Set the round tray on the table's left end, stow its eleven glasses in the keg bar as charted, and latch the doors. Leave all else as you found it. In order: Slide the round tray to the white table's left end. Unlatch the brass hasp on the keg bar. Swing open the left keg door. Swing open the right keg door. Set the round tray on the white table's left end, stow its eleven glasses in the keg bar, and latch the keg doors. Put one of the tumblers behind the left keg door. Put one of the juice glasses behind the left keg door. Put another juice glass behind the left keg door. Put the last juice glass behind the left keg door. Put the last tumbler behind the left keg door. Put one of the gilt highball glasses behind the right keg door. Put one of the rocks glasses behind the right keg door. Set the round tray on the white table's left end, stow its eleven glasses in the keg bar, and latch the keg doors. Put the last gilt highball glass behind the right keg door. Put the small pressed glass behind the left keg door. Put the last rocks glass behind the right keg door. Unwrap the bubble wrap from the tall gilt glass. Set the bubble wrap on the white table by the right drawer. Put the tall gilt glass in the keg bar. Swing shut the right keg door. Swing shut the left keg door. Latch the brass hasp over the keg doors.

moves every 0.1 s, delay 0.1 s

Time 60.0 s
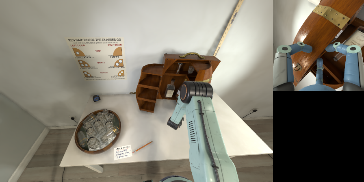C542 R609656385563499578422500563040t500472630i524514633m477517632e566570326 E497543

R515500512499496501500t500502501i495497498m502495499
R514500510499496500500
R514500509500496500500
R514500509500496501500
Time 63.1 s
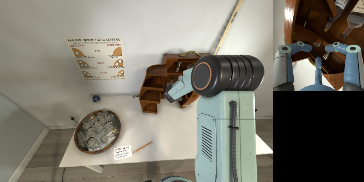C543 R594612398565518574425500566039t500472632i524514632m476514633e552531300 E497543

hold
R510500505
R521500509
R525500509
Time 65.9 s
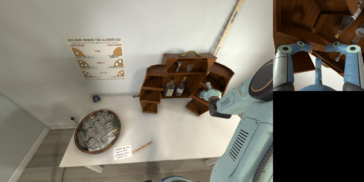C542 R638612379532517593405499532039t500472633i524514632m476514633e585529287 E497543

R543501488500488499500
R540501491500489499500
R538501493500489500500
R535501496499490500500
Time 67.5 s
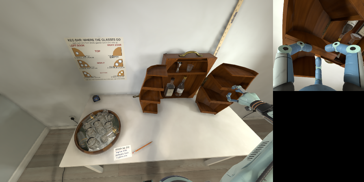C542 R677614376495518598400500495039t500472633i524514632m476514633e618551282 E497543

R491500489498499498500
R481501479496499496500
R469504480493498493500
R459510487490496492500
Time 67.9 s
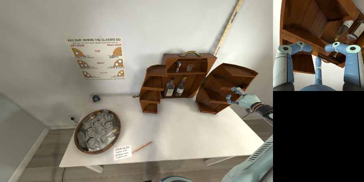C542 R669615370495523597400505494039t500472633i524514632m476514633e613544280 E497543

R451512491488495491500
R448513491488494491500
R448513490489494490500
R449513491489494490500
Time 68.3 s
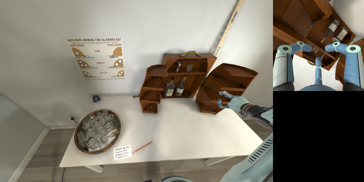C543 R647621365493540592403517485039t500472633i524514632m476514633e601532279 E497543

R449512492489493491500
R448512492489492491500
R449512492490492491500
R448513493490492490500
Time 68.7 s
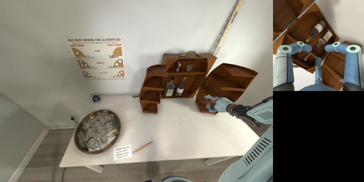C543 R625626361490554583408528471039t500472633i524514632m476514633e588524277 E497543

R448513493490492490500
R448512493489492490500
R449512493490491490500
R448513493490491490500
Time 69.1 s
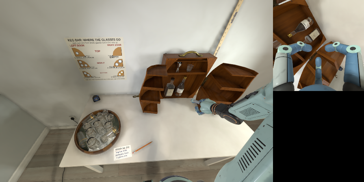C542 R603632358491567573418536456039t500472633i524514632m476514633e575519276 E497543

R447513493490491490500
R447512493490490490500
R448513491490490490500
R448513490490490491500
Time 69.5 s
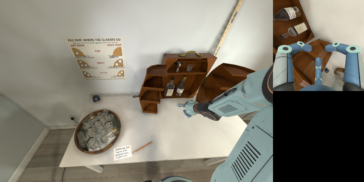C542 R580638354493579561431541440039t500472633i524514632m476514633e564516274 E497543

R447513489490490491500
R447512489490490491500
R448513488490489492500
R448513487491489492500
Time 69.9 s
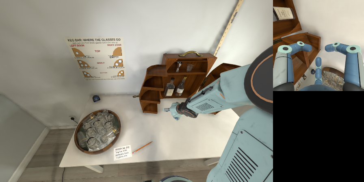C542 R558643349496588548447539425039t500472633i524514632m476514633e554515274 E497543

R448512486491489492500
R449512485492489492500
R449513485492488492500
R449512485492488492500
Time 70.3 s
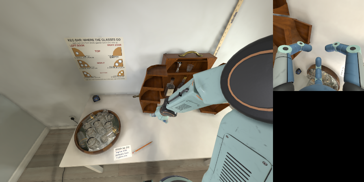C542 R535648343501593537466535413039t500472633i524514632m476514633e545516276 E497543

R450511485493488492500
R449511485494488491500
R449510485495488491500
R449509485494488492500
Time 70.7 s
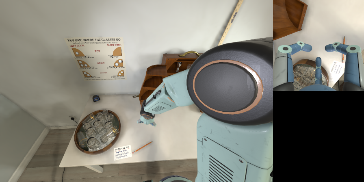C543 R514652336509595529486530406039t500472633i524514632m476514633e533519279 E497543

R449509484494488492500
R449509485495487492500
R448509485496487492500
R448509485496487492500
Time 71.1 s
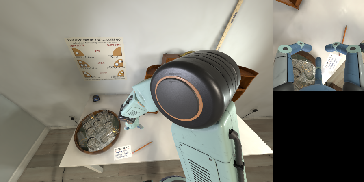C543 R492656330516595525508524403039t500472633i524514632m476514633e518525281 E497543

R448509485496487492500
R449509485497487493500
R450509485497488493500
R449509483497488493500
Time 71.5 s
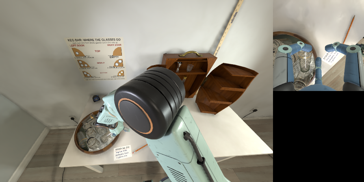C542 R469660323524594524529516406039t500472633i524514632m476514633e502534280 E497543

R450509482498488493500
R450510480498488493500
R452510478498488494500
R456509478498489494500
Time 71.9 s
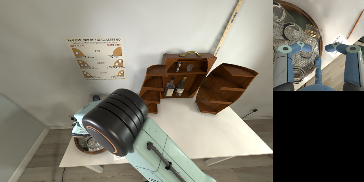C543 R448664314530592526547509412039t500472633i524514632m476514633e487545275 E497543

R473505485498493496500
hold
hold
hold
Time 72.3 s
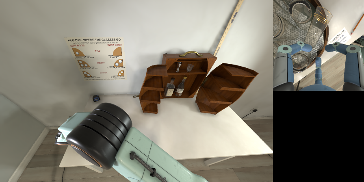C543 R441665311532591526553506415039t500472633i524514632m476514633e482550273 E497543

hold
hold
Rt500479507i493496503m507496503
Rt500477508
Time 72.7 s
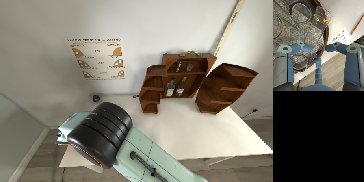C542 R441665311531591526553506415041t500467635i523513633m477513634e482550273 E497543

Ri493496503m507496503
Rt500492502i493496502m507496502
Rt500497501i493496502m506496502
Ri496498503m503498503
